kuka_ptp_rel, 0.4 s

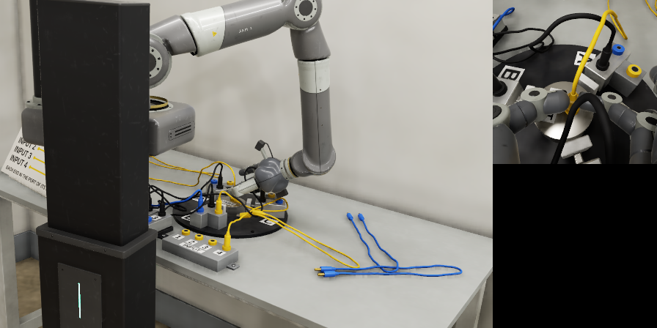R joints 44 65 1 105 22 78 -104, 408 -85 72, 3 87 -50, 100 -3 0, 7, tips 0 -18 158, 30 95 176, 0 12 160, -30 103 174. Torso joints 881. Base. Camera -1023 -729 636, 88 38 -30, 41 -91 6

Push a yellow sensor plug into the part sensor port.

PTP_REL {A1 0.06, A2 -0.80, A3 0.04, A4 0.68, A5 -0.08, A6 0.06, A7 0.03}
GRIP(4.6)
SET_thumb({thumb_x 0.0, thumb_y -17.0, thumb_z 9.5})
SET_middle({middle_x 0.0, middle_y 26.0, middle_z 18.0})
SET_ring({ring_x 0.0, ring_y -3.8, ring_z 3.3})
